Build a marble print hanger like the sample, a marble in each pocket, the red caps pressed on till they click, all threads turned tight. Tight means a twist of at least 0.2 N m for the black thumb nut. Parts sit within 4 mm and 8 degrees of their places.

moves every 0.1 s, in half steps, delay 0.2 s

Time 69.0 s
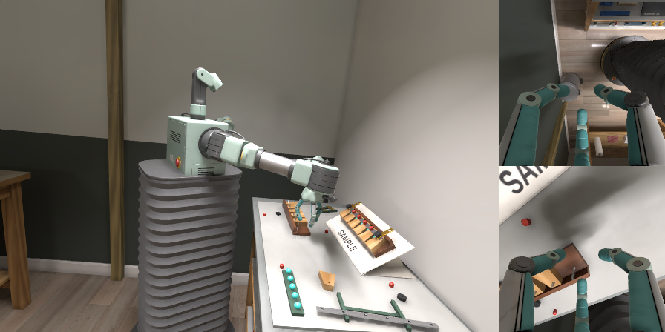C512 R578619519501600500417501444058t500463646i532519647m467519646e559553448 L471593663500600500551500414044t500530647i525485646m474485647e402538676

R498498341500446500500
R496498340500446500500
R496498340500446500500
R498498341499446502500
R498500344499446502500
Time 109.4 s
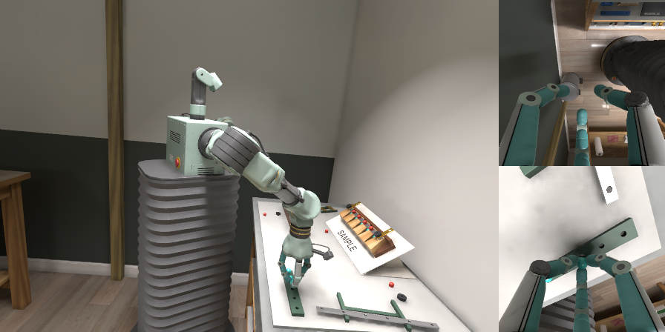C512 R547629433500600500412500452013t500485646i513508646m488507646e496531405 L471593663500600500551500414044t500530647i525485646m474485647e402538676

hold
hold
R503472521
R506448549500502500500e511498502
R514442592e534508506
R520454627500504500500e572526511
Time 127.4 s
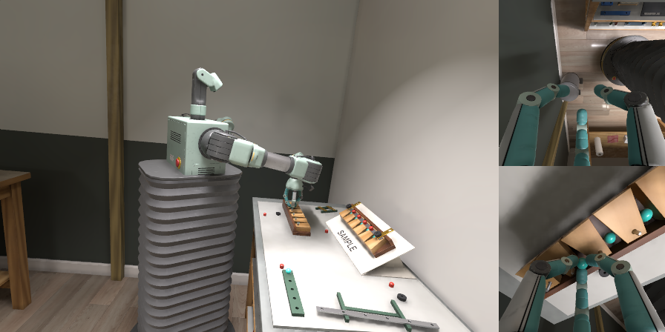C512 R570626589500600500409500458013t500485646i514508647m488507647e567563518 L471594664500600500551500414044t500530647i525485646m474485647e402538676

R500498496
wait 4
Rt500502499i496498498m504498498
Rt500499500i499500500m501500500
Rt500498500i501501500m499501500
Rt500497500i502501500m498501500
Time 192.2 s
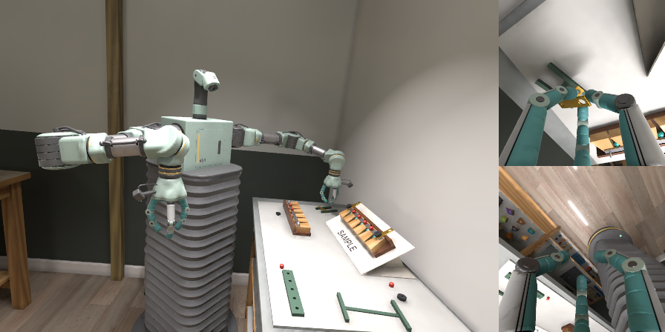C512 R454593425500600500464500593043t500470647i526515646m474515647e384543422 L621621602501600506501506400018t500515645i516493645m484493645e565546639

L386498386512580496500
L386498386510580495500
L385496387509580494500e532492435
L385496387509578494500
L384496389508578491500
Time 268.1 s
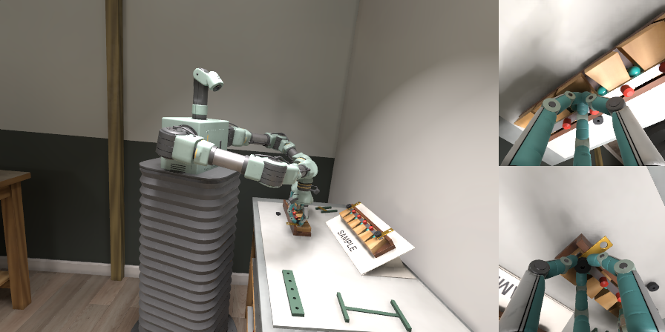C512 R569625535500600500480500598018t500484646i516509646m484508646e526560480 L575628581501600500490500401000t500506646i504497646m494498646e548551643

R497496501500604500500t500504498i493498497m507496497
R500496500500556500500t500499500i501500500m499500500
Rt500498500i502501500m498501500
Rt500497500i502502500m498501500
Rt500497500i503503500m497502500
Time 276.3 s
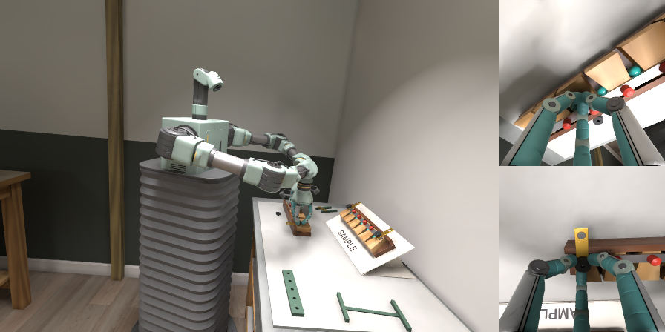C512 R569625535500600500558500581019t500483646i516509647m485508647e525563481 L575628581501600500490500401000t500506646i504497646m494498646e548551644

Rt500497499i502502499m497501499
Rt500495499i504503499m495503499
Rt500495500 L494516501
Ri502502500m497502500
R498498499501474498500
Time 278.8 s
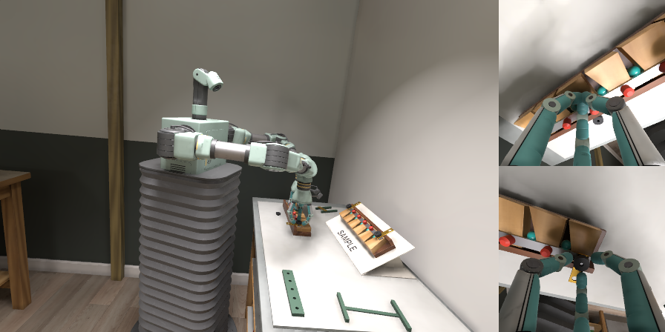C512 R569625536500600500502500400033t500475646i521512646m479512646e527545483 L575628581501600499490500401000t500506646i504497646m494498646e548551643

R498498499500346500500
R498498499500346500500
R498500499500346500500
R498500499500346500500
R498500499500348500500
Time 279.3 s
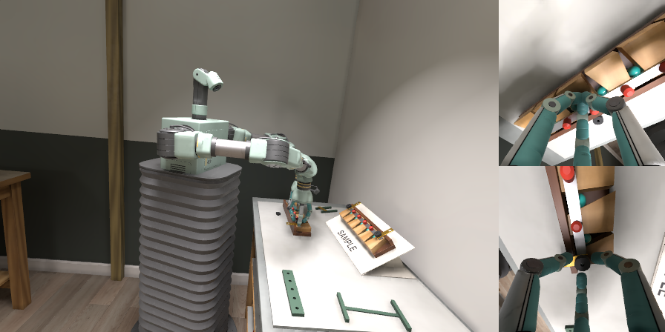C512 R569625535500600500591500458033t500475646i521512646m479512646e527542484 L575628581501600499490500401000t500506646i504497646m494498646e548551643

R498498499500374500500
R498498499500420500500
hold
hold
hold
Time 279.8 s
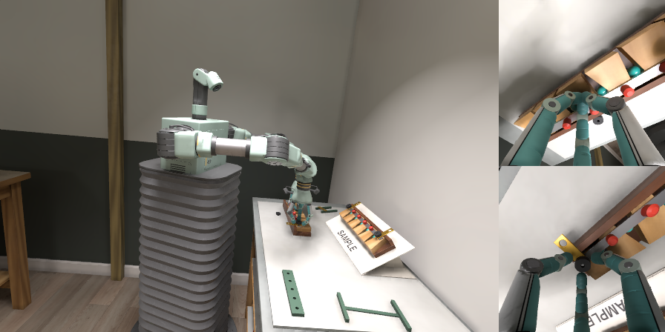C512 R569625536500600500594500533033t500475646i521512646m479512646e527541484 L575628581501600499490500401000t500506646i504497646m494498646e548551643

hold
Rt500504500i497498500m503498500
R498500499i496498500m504498500
Rt500505500i496498500m504498500
Rt500505500i496498500m504498500
Rt500504500i496497500m504498500
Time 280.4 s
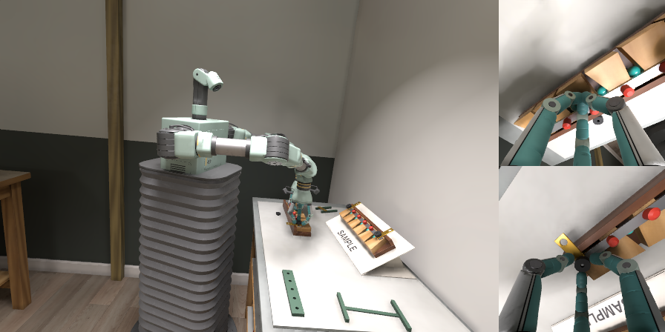C512 R569625536500600500594500535027t500479646i519511647m481510646e527541484 L575628581501600499490500401000t500506646i504497646m494498646e548551643

Rt500504500i496497500m501500500
Rt500503499i496497498m505498498
R497500498t500510495i487492492m514492492
Rt500513493i482490489m519490489
Ri483490490m518490490
R498498499500508500500m517491491
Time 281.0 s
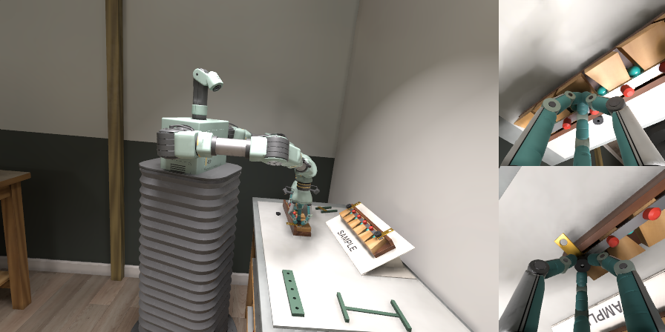C512 R569625535500600500594500535019t500484646i516510646m484509646e527541484 L575628581501600499490500401000t500506646i504497646m494498646e548551643

R498498499502548501500
R497498501502596501500e501516498
R497498501502632501500t500512494i482490490 Le503500495
R497498501499648502500
R497496501499652502500t500513494i480490489m518489490
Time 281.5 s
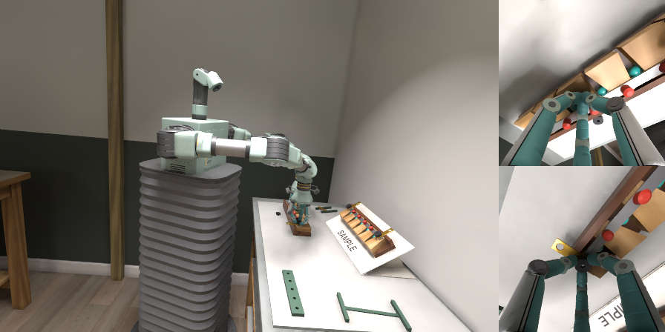C512 R569625535500600501600500504019t500484646i516509646m484509646e527541484 L575628581501600499490500401000t500506646i504497646m494498646e548552643

R497498501499654502500t500515492i478489486m519488488
R497498501500654500500t500517491i476488485m522487486
R499498502500654500500e499524497
R499496502500652500500
R500496500500652500500i475488484
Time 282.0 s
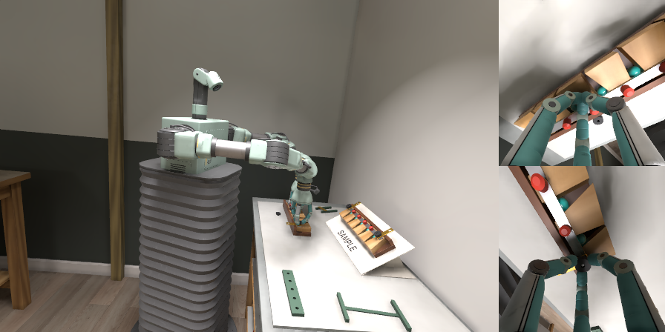C512 R569625536500600500549501413018t500484646i516509646m485509646e527544483 L575628581501600499490500401000t500506646i504497646m494498646e548550643

R500496500500652500500
R500498500499654502500
R498496499499654502500
R498496499499648502500
R498496499500624500500
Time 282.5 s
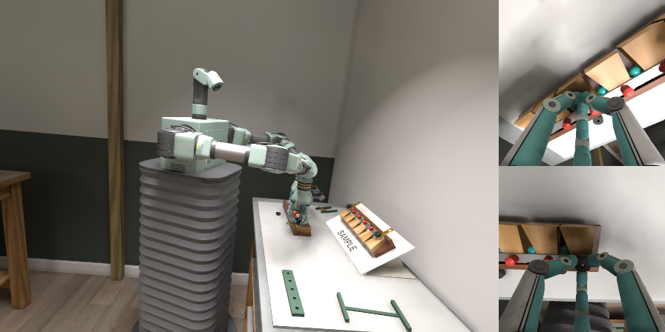C512 R569625536499600500435500424018t500484646i516509646m485508646e527548482 L575628581501600499490500401000t500506646i504497646m494498646e548550643

R498496499500594500500
R498496499500572500500
R498496499500562500500
R498496499500560500500
R498496499500558500500
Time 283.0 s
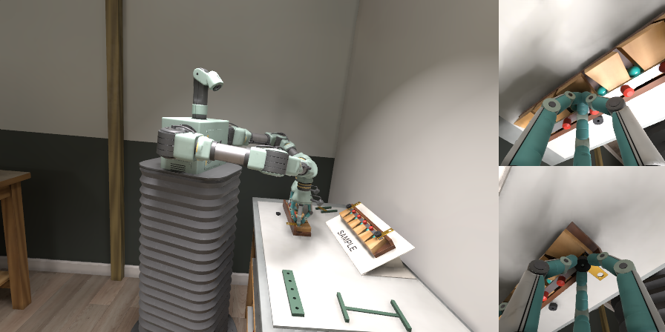C512 R569625536500600500402500480018t500484646i516509646m485508646e527550482 L575628581501600499490500401000t500506646i504497646m494498646e548550643

R497496498500558500500
R497496498500558500500
R497496498500558500500
R497496498500558500500
R497496498500558500500e499520502
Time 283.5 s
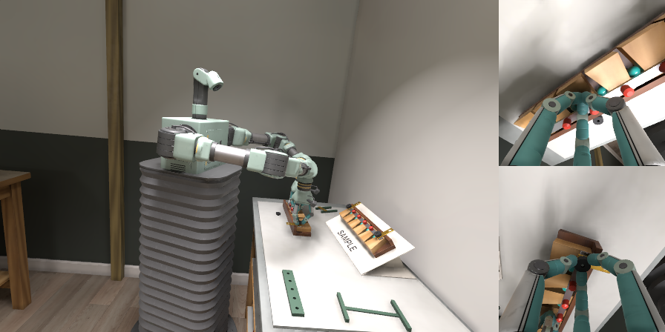C512 R570625536500600500403500523018t500484646i516509646m485508646e527552481 L575628581501600499490500401000t500506646i504497646m494498646e548550643

R497496498500558500500
R497496498500558500500
R497496498500558500500
R497496498499558502500
R497496498499556502500
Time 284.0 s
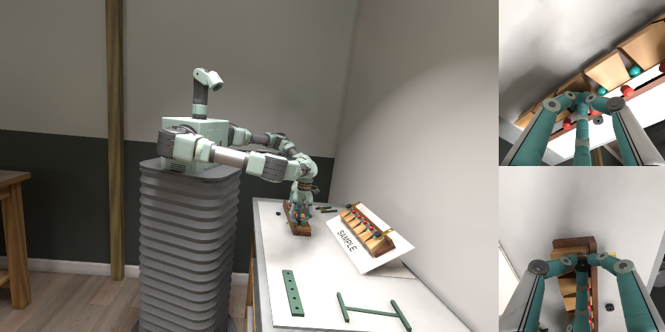C512 R570625536500600500420500561018t500484646i516509646m485509646e526555481 L575628581501600499490500401000t500506646i504497646m494498646e548550643

R497496498500546500500
R497496498500534500500
R497496498500526500500i474490484m520487487
R497496498500520500500
R496496500500520500500
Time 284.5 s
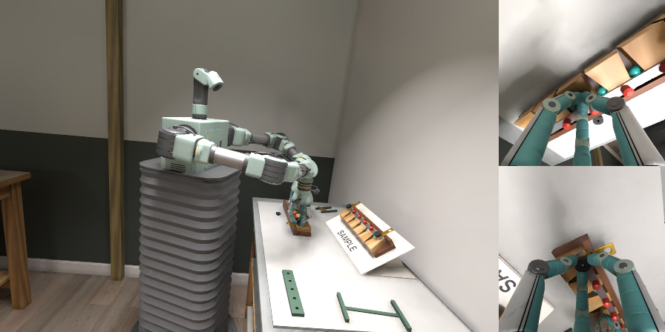C512 R570625536500600500445500584018t500484646i516508646m485509646e526557481 L575628581501600499490500401000t500506646i504497646m494498646e548550643

R498498499500500500500
hold
hold
hold
hold
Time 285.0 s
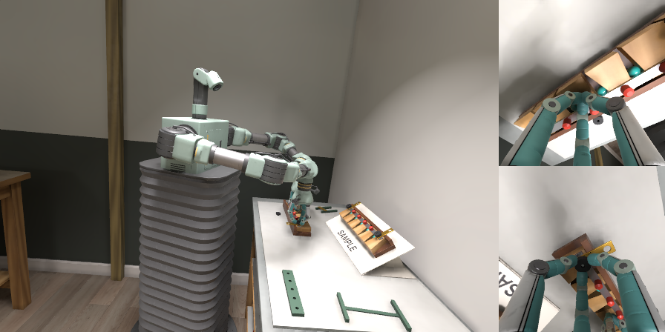C512 R570626535500600500450500587018t500484646i516509646m485509646e526557481 L575628581501600499490500401000t500506646i504497646m494498646e548550643

R498498499500502500500
R498498499500510500500
R498498499500520500500
R498498499500528500500
R497498498500530500500
R497498498500532500500
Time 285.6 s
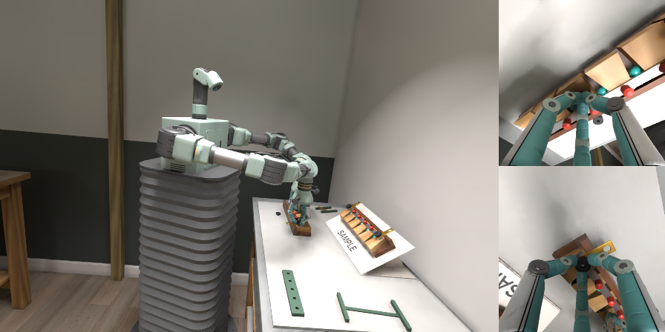C512 R570626535500600500453500588018t500484646i516509646m485509646e526557481 L575628581501600499490500401000t500506646i504497646m494498646e548550643

R497498498500532500500
R498498499500532500500t501517491i474491484m519485487
R498498499500532500500
R498498499500532500500
R497496498500532500500
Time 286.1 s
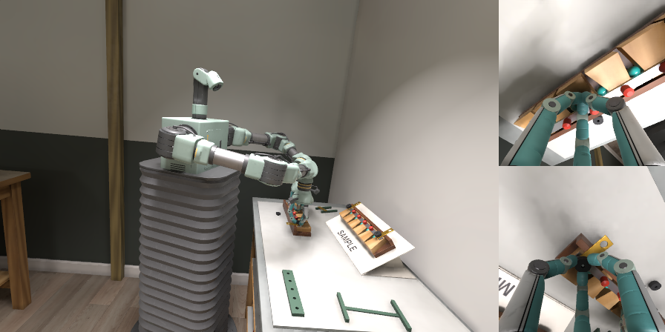C512 R570626535500600500476500597018t500484646i516508646m486509646e526558481 L575628581501600499490500401000t500506646i504497646m494498646e548550643

R497496498500532500500
R498498499500532500500
R498498499500532500500
R498498499500530500500t501517491i473492484
R497498498501524498500
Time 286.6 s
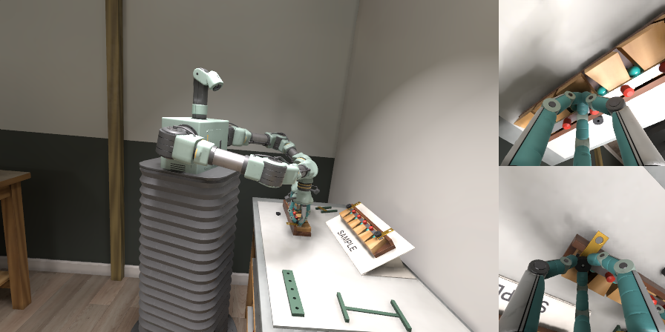C512 R570626535500600500498500600018t500484646i517508646m486509646e526560481 L575628581501600499490500401000t500506646i504497646m494498646e548550643

R497498498500518500500
R498496499500514500500t501517491i472493484m517484488
R497496501500512500500
R497498501500512500500t501516491m517483488
R497498501500512500500t501516491
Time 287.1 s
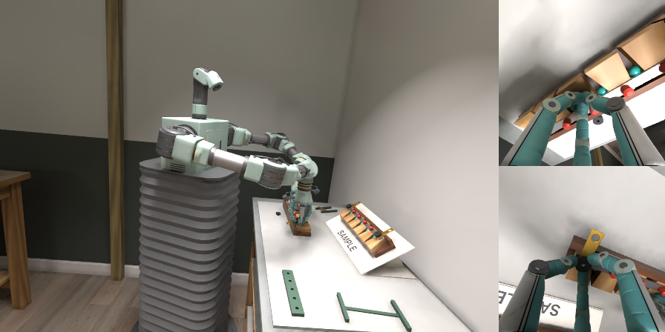C512 R570626535500600500512500599018t500485646i517508646m486510646e525560481 L575628581501600499490500401000t500506646i504497646m494498646e548550643

R498498499500512500500t501516491
R498496499500512500500t501516491i471494484
R498496499500512500500t501516491
R497498501500512500500t501516491
R497498501500512500500t501516491
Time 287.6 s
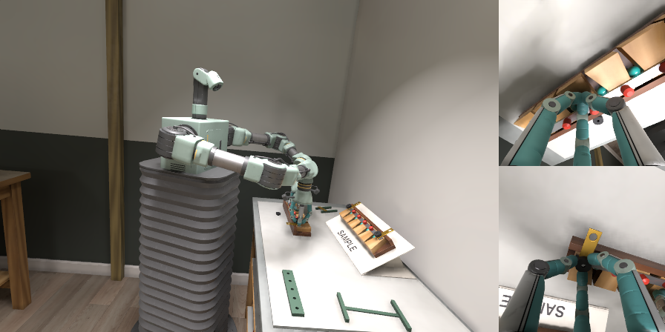C512 R570626535500600500520500598018t500484645i517508646m486509646e525561481 L575628581501600499490500401000t500506646i504497646m494498646e548550643

R497498501501512498500t502516491
R497498501500512500500t502516491
R498498499500512500500t502516491
R498498499500498500500t502516491i471494483
Rt502516491
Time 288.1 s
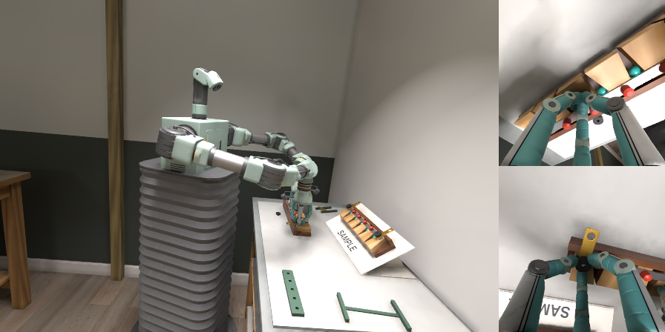C512 R569626535500600500527500596018t500485645i517508646m486509646e525561481 L575628581501600500490500401000t500506646i504497646m494498646e548550643

Rt502516491
Rt502516491
Rt502516491
Rt501511495i481493491m512490493 L494506501t500474482i468519469m533518470
Rt500503499i495499498m503497499 L496474502t500486490i481512483m521511483
R496490495t500499500i501501500m499500500 L511450512502496501500t500506498i503499496m499498496
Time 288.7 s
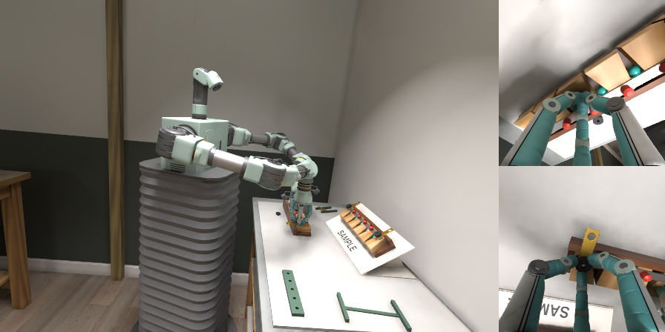C512 R569626535500600500525500597018t500485645i517509646m485508646e525561481 L575628581501600499490500401000t500506646i504497646m494498646e548550643

R484466480t500498500i501502500m498501500 L554444535500484500500t500517501i516492501m486491501
R466442457t500497500i501502500m496502500 L592458560500470500500t500516501i516491501m486490501
R442434417t500496500i502502500 L619478577500460500500
R421444387t500494500i503502500m496502500 L629490581500456500500m494496501
R409456368t500490501i506504500m492504501 L630496582500456500500
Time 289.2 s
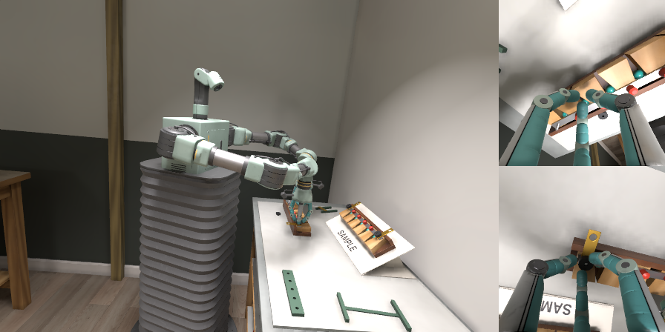C512 R567620531500600500526500597024t500482646i519510647m483510646e525557471 L585621587500600500500500400024t500521646i517490646m483490646e547546645

R404462362 L625500579501458498500
R403464359t500494501i504503500 L614504574501462498500
R400466359t500497500m497502500 L596508565501468498500
R400466359 L569516547501478498500
R399466361 L543522530501486498500
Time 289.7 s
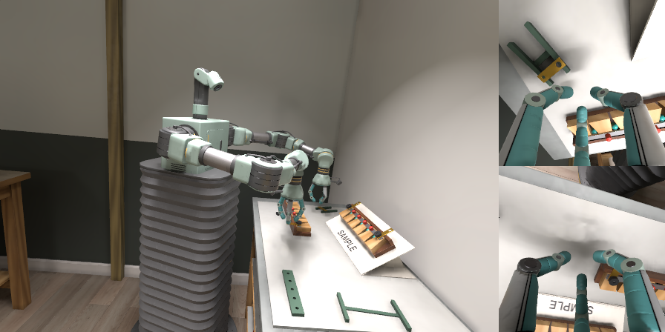C512 R549611504501600500526500596041t500471647i526514647m475514647e512553439 L612621604499600500530500405032t500523646i521488646m480488646e552548637

R402464360 L520518513
R402466360 L507510504
R402466360 L500502500
R402466360
R401464362
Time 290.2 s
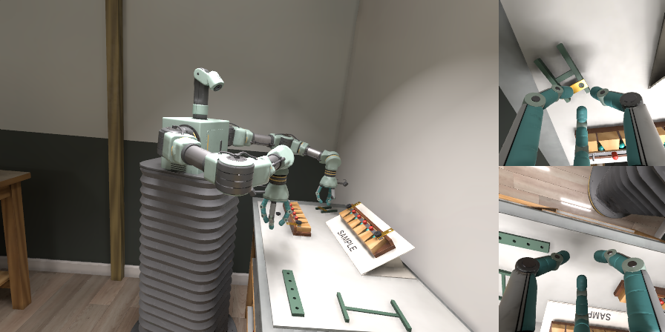C512 R529604475501600500526500596044t500470647i526515647m474515647e486547414 L620625609499600500538500408032t500523646i521488646m480488646e554550632

R403466363
R403466363
R408468367
R414470378
R425474395
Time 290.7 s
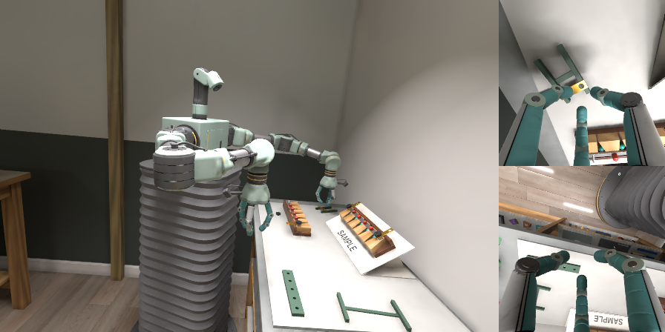C512 R511598448500600500526499597044t500470647i526515647m474515647e458543401 L620625609500600500538500408032t500523646i521488646m480488646e554550632

R438480415
R453488436
R473492464
R486496484
hold
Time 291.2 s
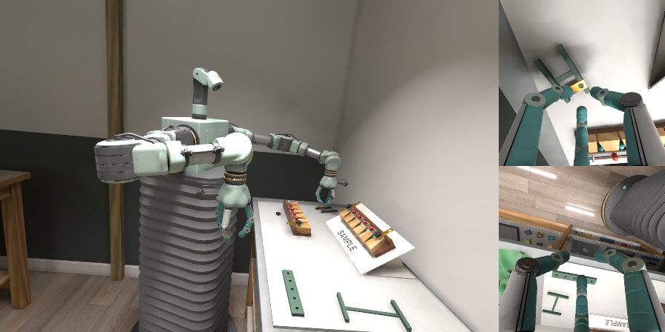C512 R496593426500600501526499597044t500470647i526515647m474515647e431541399 L620625609500600500538500408032t500523646i521488646m480488646e555550632

hold
hold
R499498502
hold
R501498503 L496496502
hold
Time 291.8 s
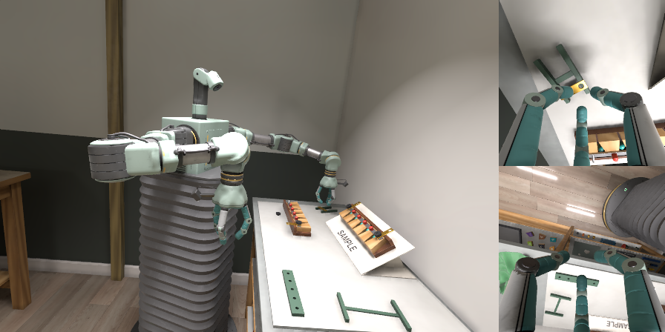C512 R495593424500600500526500596044t500470647i526515647m474515647e429541399 L620625609500600500538500408032t500523646i521488646m480488646e555550632

hold
L496498502
hold
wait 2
L499522502
L500548504
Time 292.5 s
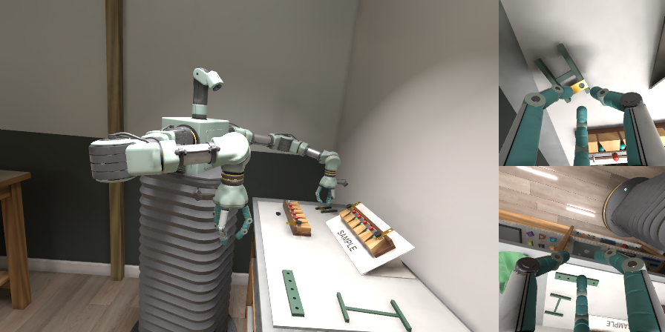C512 R495593425500600500526500596044t500470647i526515647m474515647e430541399 L620625609500600500538500408032t500523646i521488646m480488646e554550633

L498562503
L498556503
L498536503
L497518501499502497500t500497500i497502500m503502500
L497506501t500496500i496502500m504502500
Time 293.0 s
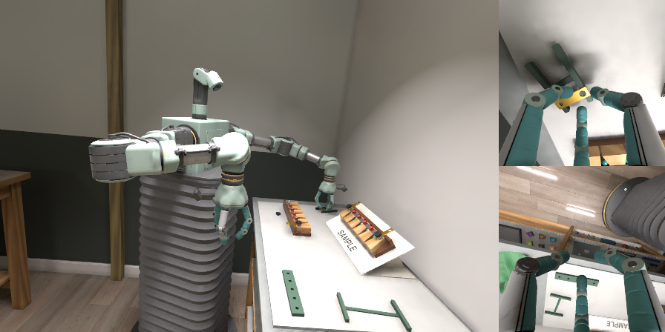C512 R495593424500600500526500596044t500470647i526515647m474515647e430541399 L620634610499600500538500408032t500523646i521488646m480488646e555555630

hold
L497498501500500500500t500499500i498501499m502501499
Lt500496498i494504497m506504497
Lt500495498i494504497m507504497
L497496501
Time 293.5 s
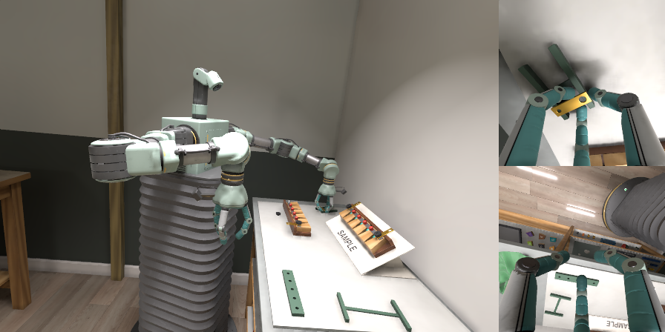C512 R495593425500600500526500596044t500470647i526515647m474515647e430541399 L620636610500600500537500407024t500520646i517490646m483490646e555557630

L497486501
L497476501t500497499i494502498
L497464501
L497460501
L497468501
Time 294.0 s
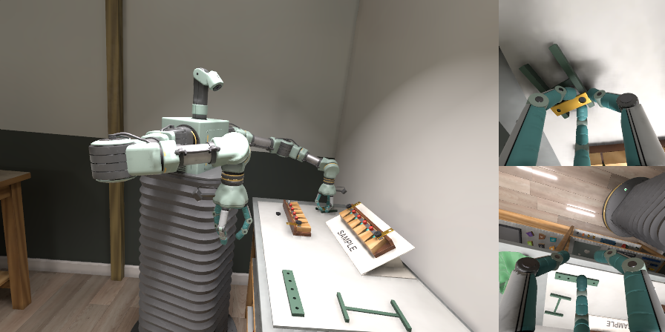C512 R495593425500600500526500596044t500470647i526515647m474515647e430541399 L620634610500600500537500407021t500518645i517491646m484491646e555555631

hold
hold
hold
L474472500500528500500
L448448500500558500500
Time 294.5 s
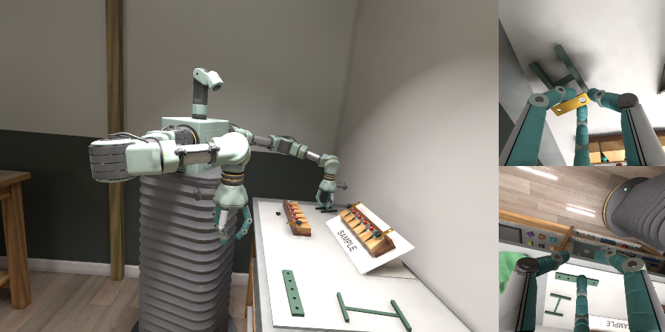C512 R495593425500600500526500596044t500470647i526515647m474515647e430541399 L620630610500600500537500407021t500518645i516491646m484491646e554553632

L415440500500586500500
L390452498500600500500
L373472497500608500500
L367484495500612500500
L366492497499614502500
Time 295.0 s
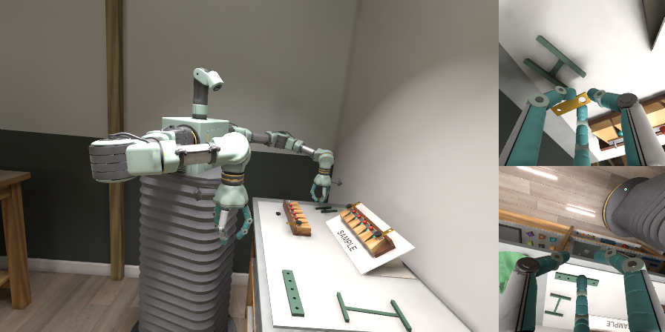C512 R495593425500600500526500596044t500470647i526515647m474515647e430541399 L609622610501600500498500400021t500518645i516491646m484491646e548547643

L366496497501614503500m506501498
L366498497501612503500
L366498494502612501500
L369498496499608502500
L379498496499602502500m506502497
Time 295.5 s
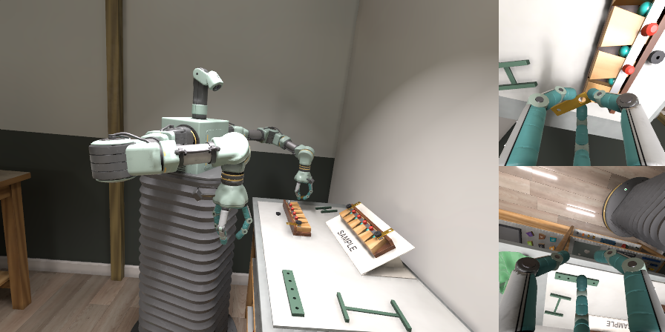C512 R495593425500600500526500596044t500470647i526515647m474515647e430541399 L579621609500600500420500440021t500518645i516491646m484491646e532544661

L404506497499578502500i493502497
L432512499500552500500
L462514499500526500500
L481510500
hold
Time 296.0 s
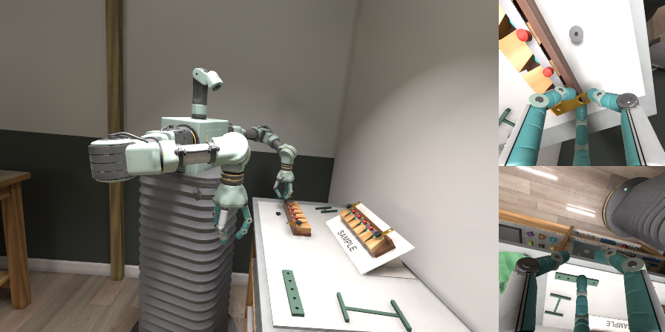C512 R495593425500600500526500596044t500470647i526515647m474515647e430541399 L558622608501600500400501495021t500518645i516491646m484491646e524545668

L497500501
hold
Lt500498500
hold
Li493501497
Lt500498499
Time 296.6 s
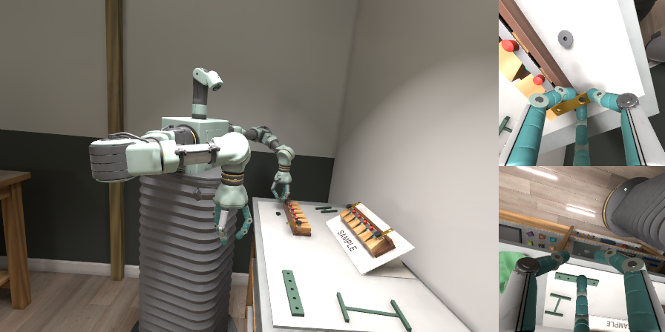C512 R495593425500600500526500596044t500470647i526515647m474515647e430541399 L557623608500600500400500498021t500518646i516491646m484491646e524545668

hold
L500498500
Li494502498
hold
hold
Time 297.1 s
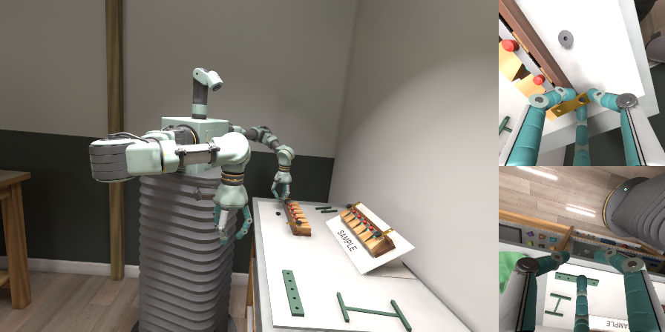C512 R495593425500600500526500596044t500470647i526515647m474515647e430541399 L557623608500600500400500498021t500518646i516490645m484491646e524545668

hold
hold
L497498501
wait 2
L499500502500502500500
L501502503501504503500
L502506504i493503497
L501508503
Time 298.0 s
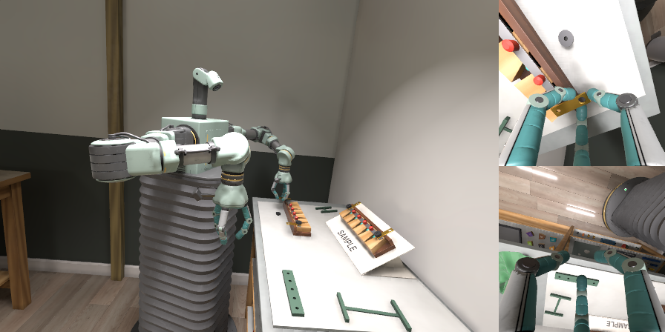C512 R495593425500600500526500596044t500470647i526515647m474515647e430541399 L557623608500600500400500498021t500518646i516490646m484491646e524545667

L499510502500502500500
L499512502
L497512501
L497512501
L497512501
